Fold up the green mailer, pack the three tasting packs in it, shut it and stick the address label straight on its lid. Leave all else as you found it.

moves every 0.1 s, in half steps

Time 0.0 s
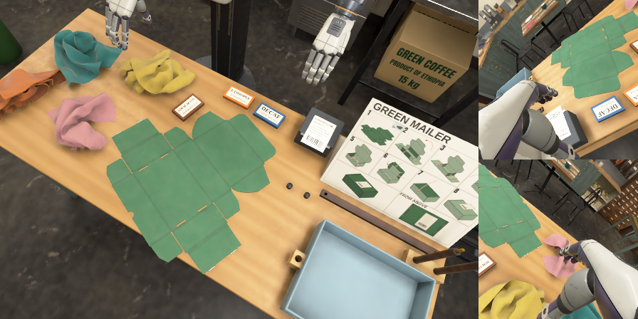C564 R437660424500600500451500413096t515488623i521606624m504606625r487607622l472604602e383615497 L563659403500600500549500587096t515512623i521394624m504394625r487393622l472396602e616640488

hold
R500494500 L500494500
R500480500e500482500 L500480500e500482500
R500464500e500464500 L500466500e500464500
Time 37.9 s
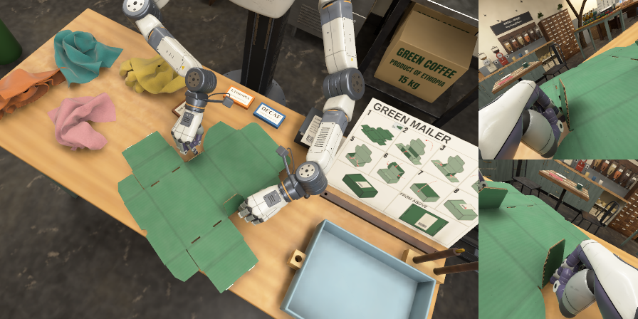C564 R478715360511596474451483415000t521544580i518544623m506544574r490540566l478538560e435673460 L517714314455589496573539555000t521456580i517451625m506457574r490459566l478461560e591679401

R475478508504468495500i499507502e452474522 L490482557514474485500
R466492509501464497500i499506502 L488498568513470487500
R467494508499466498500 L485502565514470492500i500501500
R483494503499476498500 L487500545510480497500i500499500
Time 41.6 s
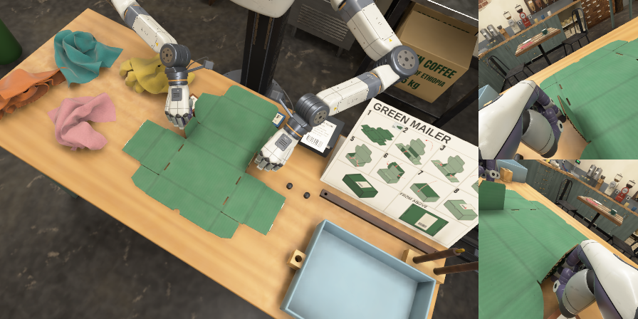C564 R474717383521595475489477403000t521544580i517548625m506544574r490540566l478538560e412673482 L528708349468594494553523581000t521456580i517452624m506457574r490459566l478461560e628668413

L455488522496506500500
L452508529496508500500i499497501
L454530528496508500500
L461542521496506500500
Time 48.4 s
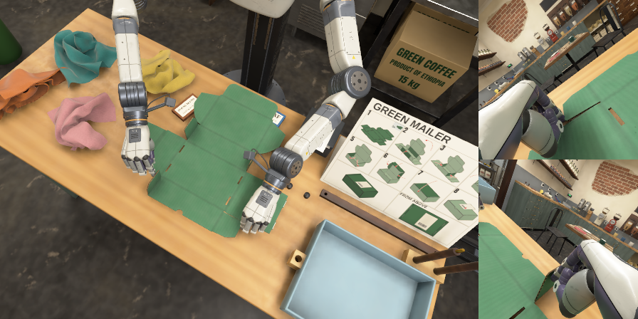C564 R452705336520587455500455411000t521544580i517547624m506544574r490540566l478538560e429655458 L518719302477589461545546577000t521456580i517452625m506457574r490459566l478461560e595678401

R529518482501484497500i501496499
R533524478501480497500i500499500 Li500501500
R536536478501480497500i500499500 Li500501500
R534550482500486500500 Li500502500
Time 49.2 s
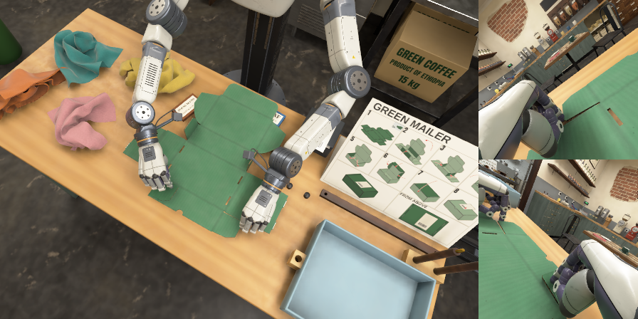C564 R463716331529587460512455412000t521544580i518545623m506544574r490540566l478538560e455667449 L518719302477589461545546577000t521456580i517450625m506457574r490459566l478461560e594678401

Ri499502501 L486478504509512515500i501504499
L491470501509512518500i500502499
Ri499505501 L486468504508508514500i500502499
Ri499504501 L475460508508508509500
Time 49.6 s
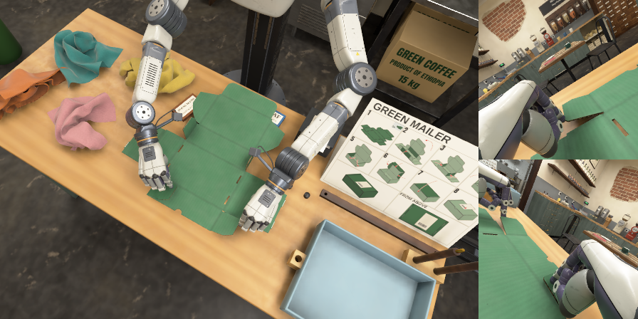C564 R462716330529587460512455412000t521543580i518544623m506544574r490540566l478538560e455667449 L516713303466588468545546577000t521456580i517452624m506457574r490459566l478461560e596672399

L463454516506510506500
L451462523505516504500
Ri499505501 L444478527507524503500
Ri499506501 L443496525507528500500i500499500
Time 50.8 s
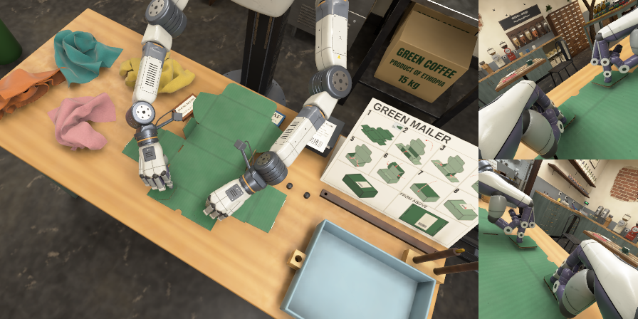C564 R463716331529587460512455412000t521543580i518546624m506544574r490540566l478538560e455667449 L492717316455589490568541561000t521456580i518455623m506457574r490459566l478461560e579676398

Ri498509503
R499506498i498510503 L499506498i499496501
R498496501502502503500 L502496503501494497500i499495501
R502482508503506505500 L505484509500490496500e541476491
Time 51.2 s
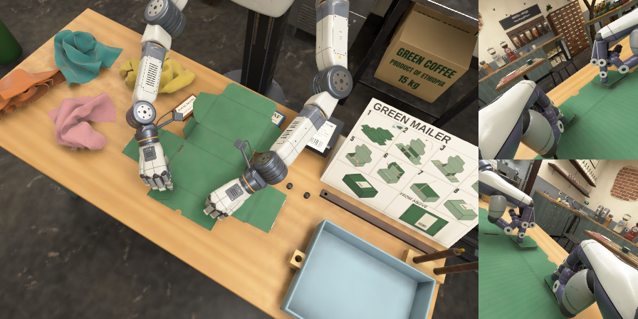C564 R463716331528587460512456411000t521544580i516554626m506544574r490540566l478538560e452668450 L492716316456589490567540562000t521456580i517454624m506457574r490459566l478461560e581675398

R508472516502508503500i499505501 L507474515498490497500i499495502
R511468522501508502500 L507468519498490497500i499495502
R512468521502508503500i500501500 L510470520500490496500e536480497
R510474517502508503500i501496499 L510472517501490497500e531490500
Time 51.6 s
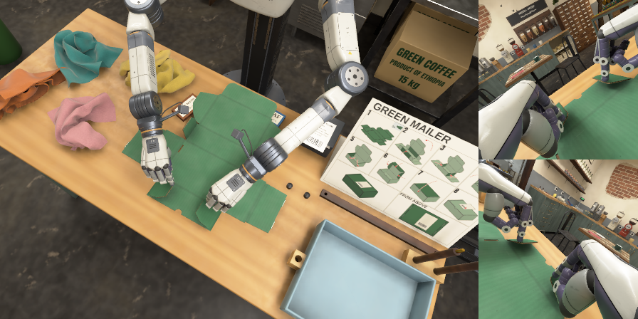C564 R464710334523589460508457410000t521544580i516556627m506544574r490540566l478538560e437661454 L494711319460590485564539566000t521456580i517449625m506457574r490459566l478461560e589670397

R507486519504506502500i501496499 L510484517499490498500i499500500
R505496523504506502500i501496499 L509492518499492498500i500502500
R509502527503504501500i500497499e481470507 L510500520501492497500
R511502526503504501500e475502517 L511500522501492497500i500502499
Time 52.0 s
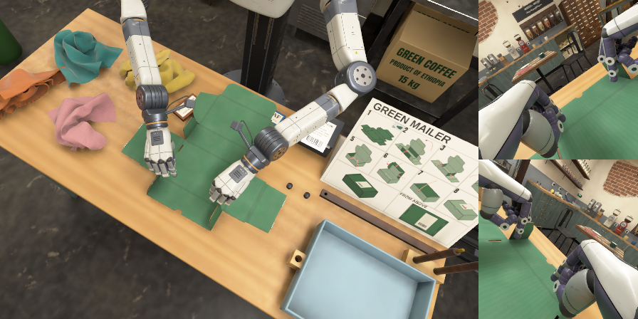C564 R466708339519590460506459409000t521544580i517549625m506544574r490540566l478538560e432650455 L496708323462591482560539570000t521456580i517451625m506457574r490459566l478461560e595670397

R507502524503506501500e475524517 L511502522499494498500i500501500
R506500522501506502500e476530522 L511500522499494498500
R506498522501506502500 L511502522499492498500
R506498522502506503500 L510500520499492498500
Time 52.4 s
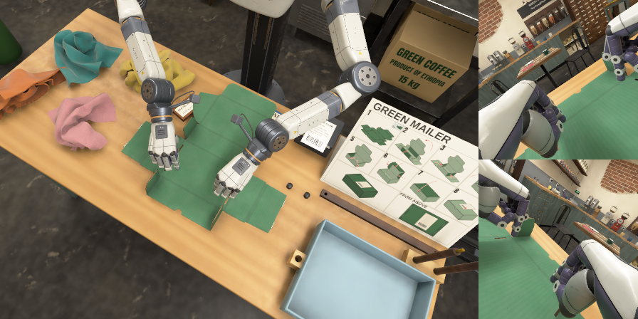C564 R467708344517590461502460408000t521544580i517547624m506544574r490540566l478538560e427655459 L498708327464591479556539573000t521456580i517452625m506457574r490459566l478461560e599672399

R510504524502506503500 L510506524500492496500
R518532541504512507500 L519530540499484494500
R526554554505518509500 L525554553498476492500
R519552540504514507500 L518552538497480495500
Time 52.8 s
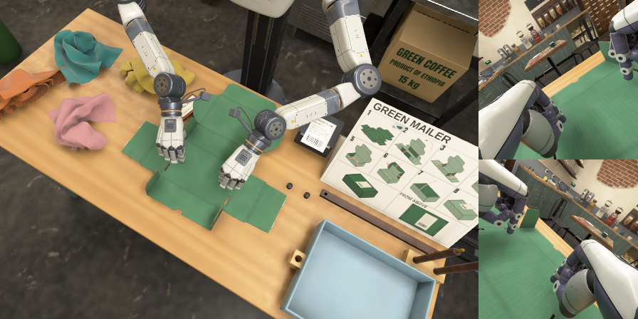C564 R470713350511592462497462408000t521544580i517547624m506544574r490540566l478538560e425664463 L502713334469592476551537578000t521456580i517452625m506457574r490459566l478461560e603678404

R506536510 L506536510
R493522481500502500500 L493522481e484498493
R484510463500504500500 L482510459502504499500e471486483
R480508451i500502501 L477510446i500498501e460486480
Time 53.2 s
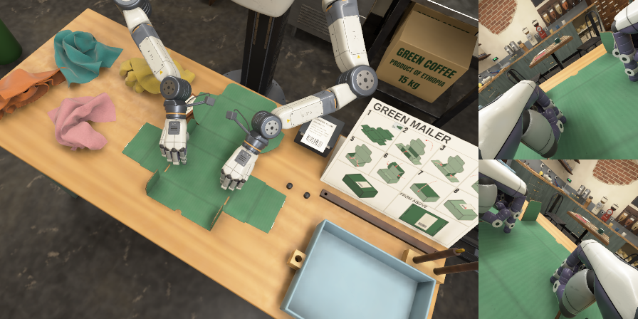C564 R471718351507592462493462408000t521544580i518545624m506544574r490540566l478538560e428667462 L503718334472592472546538580000t521456580i518454624m506457574r490459566l478461560e601680404

R479508450501504502500 L478510443502504499500
R479510450i499503501 L479510445502504499500i499497501
R479510450500504500500i499505502 L479510445500504500500i499496501
R478510448500504500500i499506502 L478510443500504500500
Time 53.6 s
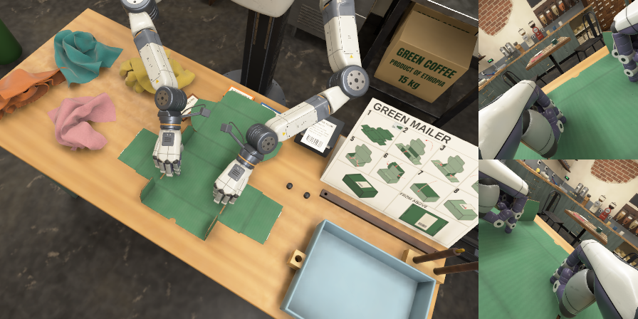C564 R466718341506592462491462408000t521544580i518545624m506544574r490540566l478538560e435665456 L497718323471592474549538578000t521456580i517454624m506457574r490459566l478461560e592677400

R478510452500504500500i499506502e547486469 L480510447i499496501
R485508467i499506502e533486480 L485510464499502498500
R490504487501502502500e510496494 L497504483
R479478504504506502500e483486503 L515478482498500497500
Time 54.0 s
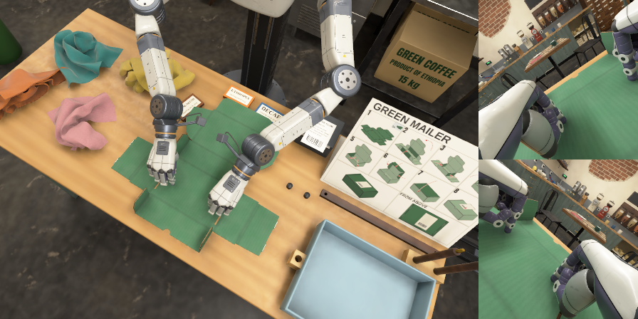C564 R463718335505592462489462408000t521544580i517549625m506544574r490540566l478538560e441663452 L494718316471592474551538578000t521456580i518454624m506457574r490459566l478461560e585674398

R456450512506510506500e461466512 L534452468496498493500i499495502
R429446526505516509500i500499500e446462519 L556448450492496491500i499496501
R414470540507520512500i500497499e444472527 L574468441491496489500i500499500
R407492547510522513500e448484529 L584490438490496487500
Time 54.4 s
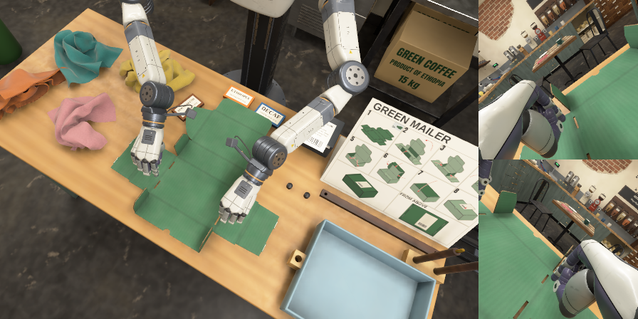C564 R450710340496594466481465408000t521544580i517550625m506544574r490540566l478538560e431656457 L505710306477592469551538577000t521456580i517451625m506457574r490459566l478461560e589668396

R406502550511522514500i500498499e450484533 L591502438490494487500i500503499
R409508555510524513500e452488533 L593510441490494487500i500501500
R411512558510524513500e456492536 L594514448490494487500
R411514558512522512500e461494535 L594514450489496486500
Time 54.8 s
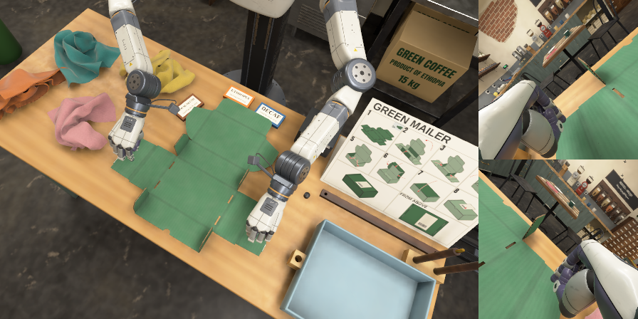C564 R430711352482595474468470410000t521544580i517548624m506544574r490540566l478538560e421654464 L525711293487592462552539576000t521456580i517452625m506457574r490459566l478461560e592665396

R417512552512520512500e468494529 L588514452490496487500
R448508534508514509500e483496515 L553510468495496491500
R482504513 L519504489498498497500
hold
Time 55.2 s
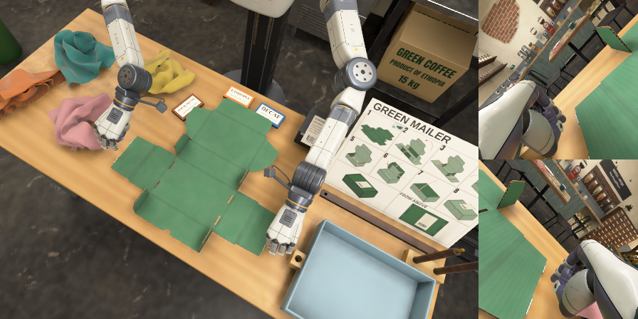C564 R419713360474595482461472412000t521544580i517548624m506544574r490540566l478538560e417653468 L537713286494590458553539575000t521456580i517452625m506457574r490459566l478461560e592664395

hold
hold
hold
L499502498
R501502497 L499502498
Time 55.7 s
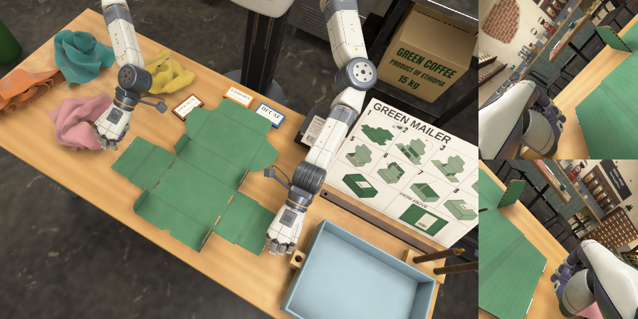C564 R419713360474595482461472412000t521544580i517548624m506544574r490540566l478538560e417653468 L537713287494590458553539575000t521456580i517452625m506457574r490459566l478461560e592664395

hold
hold
hold
R500504507498496492500 L502504515509496492500
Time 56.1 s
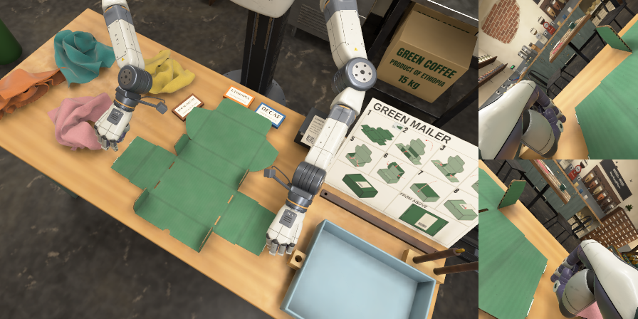C564 R419713360474595482461472412000t521544580i517548624m506544574r490540566l478538560e417654468 L537713286494590458553539576000t521456580i517452625m506457574r490459566l478461560e592664395

R501508513495492484500 L506508529521494485500
R500512516496490481500 L509508534525492480500
R503514512495490484500 L508512533524492481500
R504522507496492489500 L505520523514494489500
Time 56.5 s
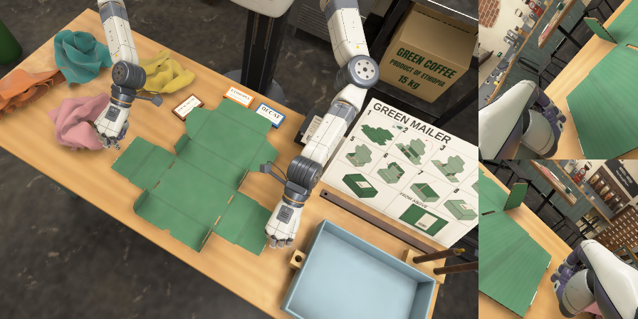C564 R419715362486596477464474411000t521544580i517548624m506544574r490540566l478538560e413655473 L539716293507596472552520583000t521456580i517452625m506457574r490459566l478461560e593662395

R504526500 L499526510
R509518495 L493520504502500499500
R514508492 L487510506
R515506491i499503501 L482510509i500499500
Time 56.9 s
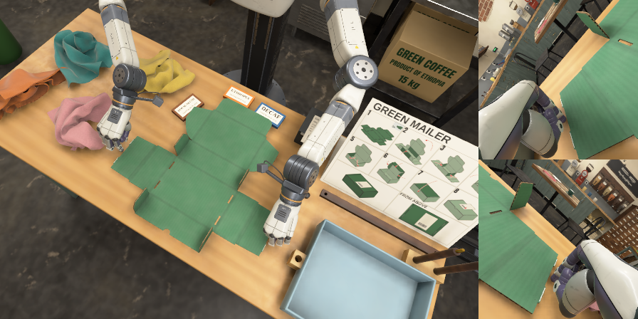C564 R421718362488596476465473410000t521544580i517548624m506544574r490540566l478538560e413658473 L538718295509596474551518584000t521456580i517452625m506457574r490459566l478461560e592663395

R514504489 L482508509503500501500
R509496492501500497500 L487502506506502506500
R510488494498498492500 L489492504508502514500i500498501
R510478494497496490500e493484504 L488482503510504517500i500498501
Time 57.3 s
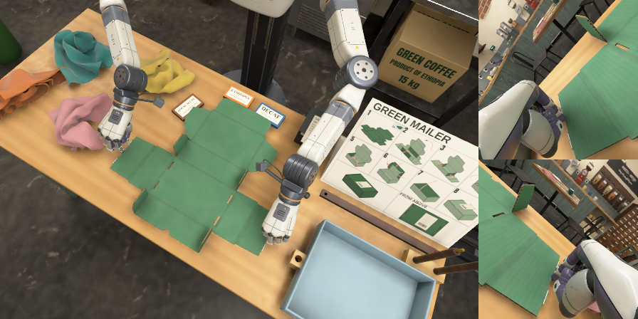C564 R422718361490597476464474410000t521544580i517551625m506544574r490540566l478538560e414658473 L537718296506597477551517584000t521456580i517449625m506457574r490459566l478461560e592663395

R511474496496496489500i500501500 L488476503510504520500
R513472494496496489500 L486474504510502520500i501504499
R516476492497494490500 L485478507508502516500i501505499
R518476491497494490500i501494498 L483478506507500512500i501506498
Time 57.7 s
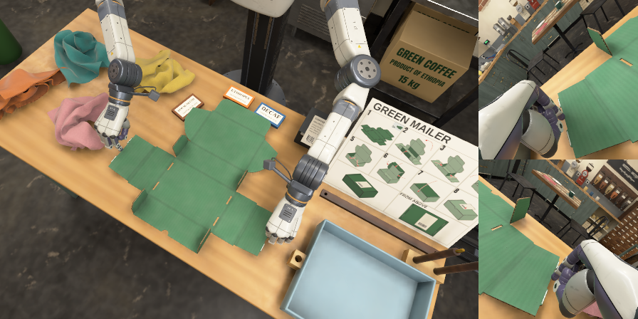C564 R422713360496596474464474410000t521544580i517551625m506544574r490540566l478538560e412655474 L537713296494598483549517585000t521456580i516447626m506457574r490459566l478461560e593662395

R521478492497496490500i501494498 L481480507505496509500i501507498
R524476490497496490500i501494498 L476476510504492507500i501506498
R528474488497494490500i501495498 L472472515504492507500i501506498e509480499
R531472486497494490500i500499500 L467472515503494505500i502509497e503484498
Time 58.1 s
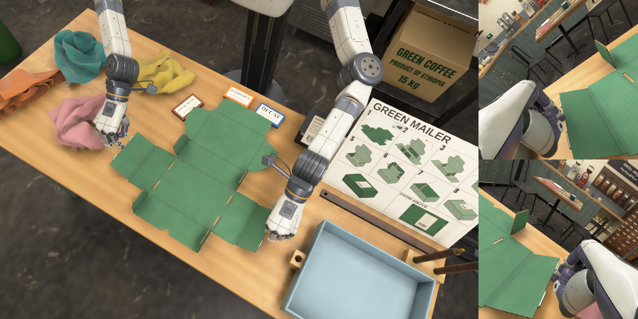C564 R425707359502596471464474410000t521544580i517548624m506544574r490540566l478538560e411653474 L534707298490598485543518588000t521456580i517450625m506457574r490459566l478461560e595659395

R531476486499494494500i500498499 L470478516502496503500e501492497
R511480491499496498500i500500501 L487484506i499500500e502492499
Ri500501501 L497490502i499499500
Li499498501
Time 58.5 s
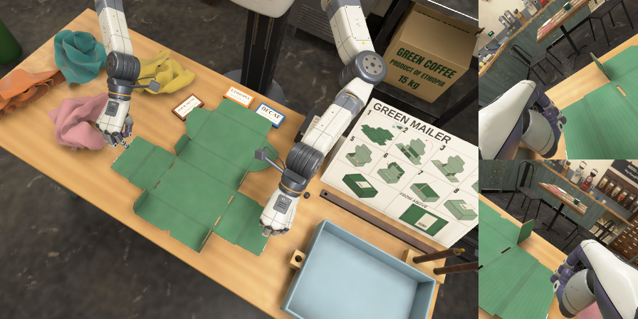C564 R429703357506595470466474409000t521544580i517546624m506544574r490540566l478538560e412651473 L530704300489598486541517589000t521456580i518455623m506457574r490459566l478461560e595657394

Li499497501
hold
hold
R500500500
L503500501
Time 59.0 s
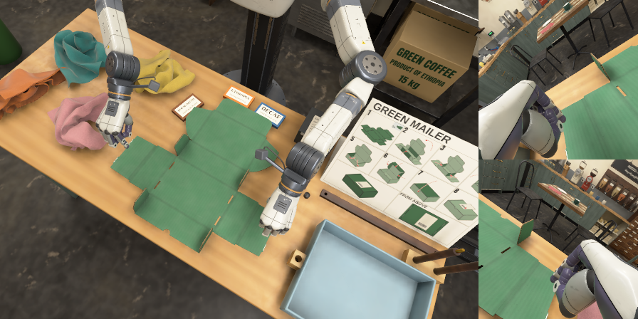C564 R429703357506595470466474409000t521544580i518547624m506544574r490540566l478538560e412651473 L530704300489598486542517589000t521456580i517452625m506457574r490459566l478461560e595657394

hold
hold
hold
R490508506502504508500 L512508493493504492500
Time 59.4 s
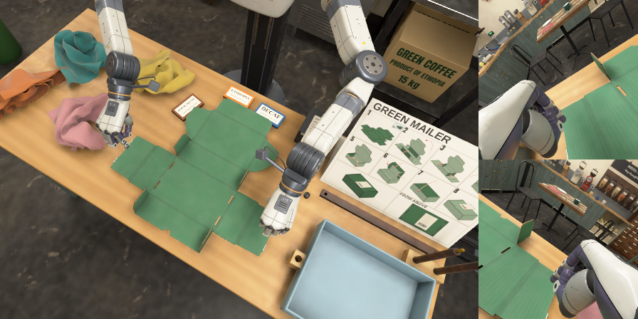C564 R429703357505595470466474410000t521544580i518547624m506544574r490540566l478538560e412651473 L531704300490598485542518589000t521456580i517452625m506457574r490459566l478461560e595657394

R478516511506508517500 L524516486486508485500
R473520514508508521500 L531522481481510481500
R476522514507508519500 L531524481481510481500
R474536516504506511500e498504504 L530538484487508487500
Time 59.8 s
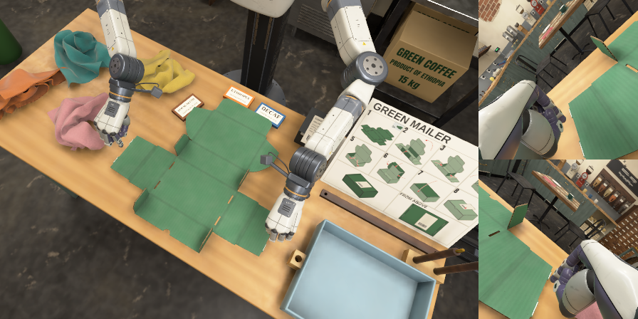C564 R423708360491596475465474410000t521544580i518547624m506544574r490540566l478538560e412652473 L537708295501596474550522583000t521456580i517452625m506457574r490459566l478461560e597659395

R474552516 L527552486
R482550509501500502500 L514556492
R496540500 L501546497
R507520496 L493526504
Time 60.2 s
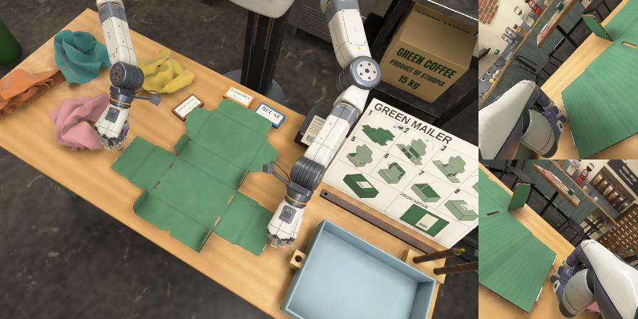C564 R420718362490597476465474410000t521544580i518547624m506544574r490540566l478538560e412656474 L540718294501596472551523583000t521456580i517453624m506457574r490459566l478461560e595663396

R513506494 L490508506
R515500491 L485508509
R514502489 L482508509
hold
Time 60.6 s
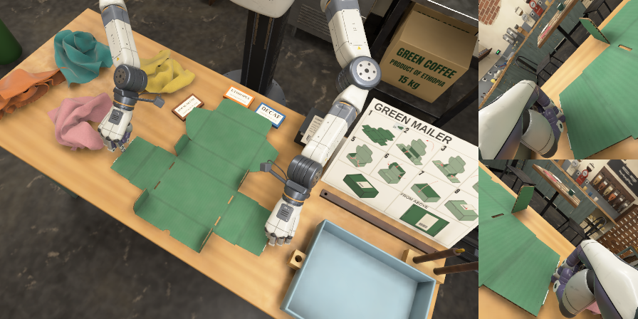C564 R422718360489597476464474410000t521544580i518546624m506544574r490540566l478538560e414657472 L538718295502596472551523583000t521456580i517451625m506457574r490459566l478461560e595664396

R509500495i499502501 L488506507503500501500
R508496498501500497500 L490500506504500502500i500501500
R510490497500498496500 L489492504506502506500
R509486495497498495500 L488484503507502508500
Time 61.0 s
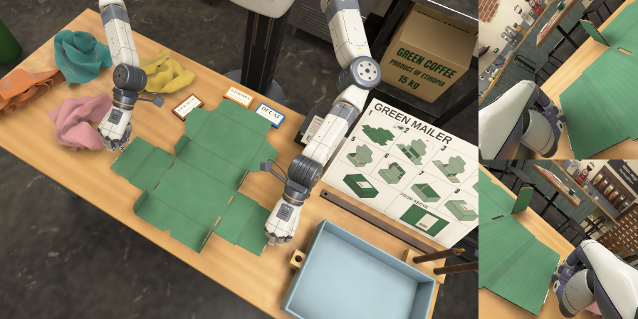C564 R423716360491597476464474410000t521544580i517548624m506544574r490540566l478538560e414656472 L538717295500597474551522583000t521456580i517451625m506457574r490459566l478461560e595663396

R511484496497498495500 L488480503507502508500i500502499
R511482496497498495500i500499500 L487480506507502508500
R511482496499496494500 L487480506505502509500
Ri500499500 L487488506504502507500i500501500e501490497
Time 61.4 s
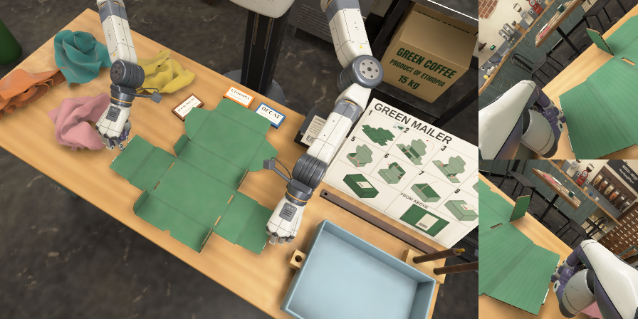C564 R423713360494597475464474410000t521544580i517548624m506544574r490540566l478538560e413655473 L537713296496597478550521584000t521456580i517453624m506457574r490459566l478461560e595662395

R510496497499498498500
Ri500501500 L489500504i500499500
Li500501500
R510500497i500499500 L489500504i500501500
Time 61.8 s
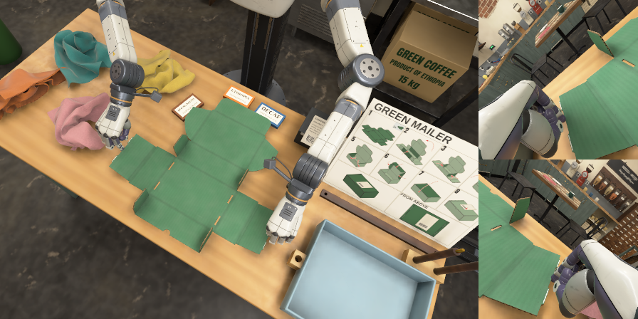C564 R423713360494596474464474410000t521544580i517548624m506544574r490540566l478538560e413655473 L537713296495597478550521584000t521456580i517452625m506457574r490459566l478461560e595661395

R512492493i500500501 L487492506506496506500i500500501
R514482489500496496500 L485482509509490511500i500501500
R519478489 L483476510511488514500i500502499
R521478488 L481476511511488514500i501505498
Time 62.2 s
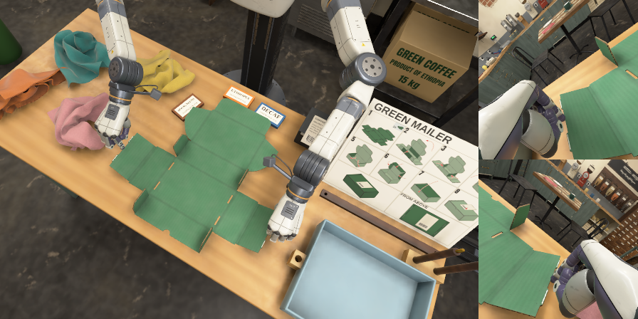C564 R425709359495596474465474410000t521544580i517546624m506544574r490540566l478538560e413653472 L536709297490598483542520589000t521456580i517449625m506457574r490459566l478461560e596660395

R522480489499496498500i500502501 L478478511512490512500i501503499
R522480489498496497500e505484490 L476480510508492509500i501507498
R515480491498496497500 L481480507i500503499
R515476491499496498500 L485476509502498503500i500499500
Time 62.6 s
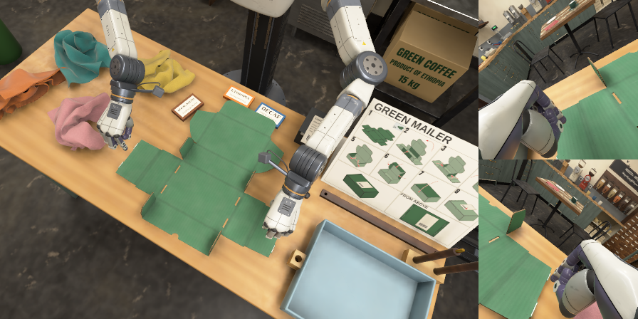C564 R428705356498596473467474409000t521544580i517548625m506544574r490540566l478538560e414650471 L532705299485598487537518591000t521456580i518455624m506457574r490459566l478461560e596658395

R523466488500494496500 L479466515502498503500
R532456483500492496500 L468456517502498503500i500498501
R536454478500492496500 L463454520
R540458478499492494500 L458458523502502503500
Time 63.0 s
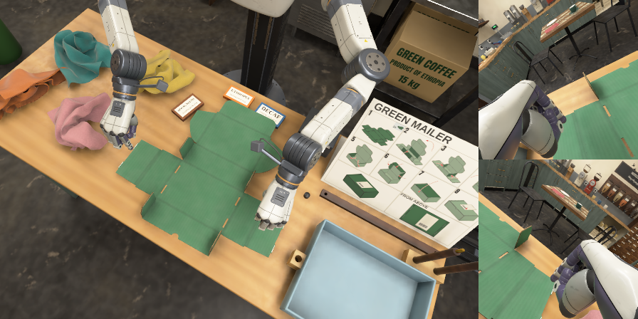C564 R434697353502596473470474408000t521544580i517548625m506544574r490540566l478538560e416647468 L526697302484598488535517592000t521456580i518454624m506457574r490459566l478461560e596655394

R542462477499488494500 L456462524500506504500i499499500
R546466475499486494500 L454464525500510507500
R548472471499486494500 L451472527500514507500
R551480469499486494500e529492475 L448480527500518507500
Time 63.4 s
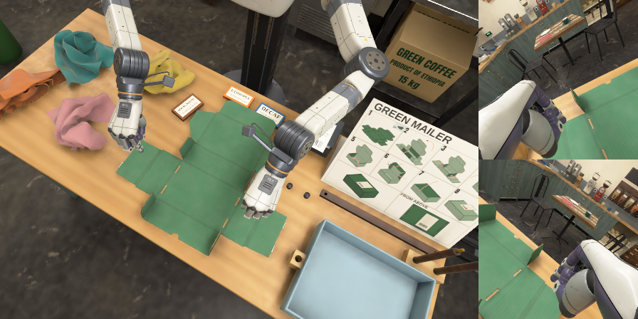C564 R446689347509596472479475406000t521544580i517548625m506544574r490540566l478538560e420645464 L515689309478597489542519589000t521456580i518454624m506457574r490459566l478461560e595654394

R554488470499484494500e535494472 L447488528500518507500i500498501e488498496
R553492468500484493500 L447492528500518507500e489494497
R552496471500486493500 L445494529499516505500
R552504471499488494500 L446504530499516505500
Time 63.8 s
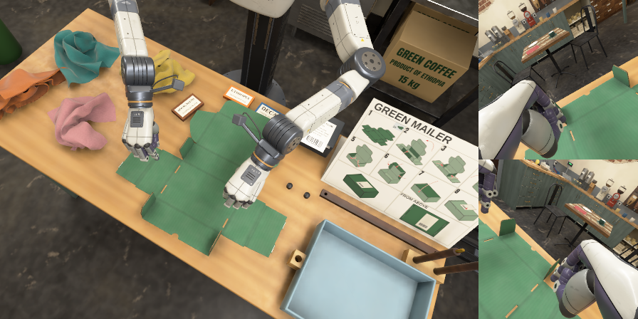C564 R457688340517595474488476404000t521544580i517548625m506544574r490540566l478538560e428645457 L503688315473596492552522583000t521456580i518453624m506457574r490459566l478461560e592654393

R553508468500488496500 L446508530500516507500
R550510470500490496500 L450510526501512506500
R534506482501494497500 L468508517499508503500
hold
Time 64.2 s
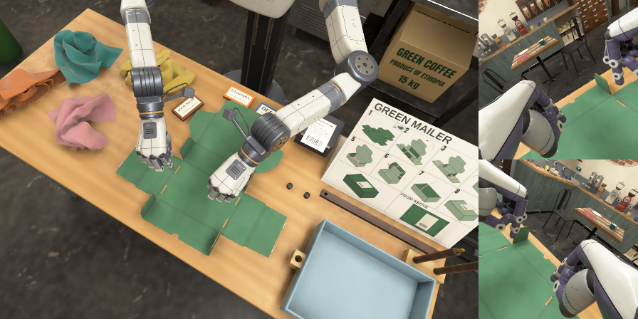C564 R466689335521595475493476403000t521544580i517548625m506544574r490540566l478538560e437648452 L495689319469595494557524579000t521456580i518452624m506457574r490459566l478461560e588656393

R500498500 L499500503500500500500
R498500501
hold
R493504504 L507502496
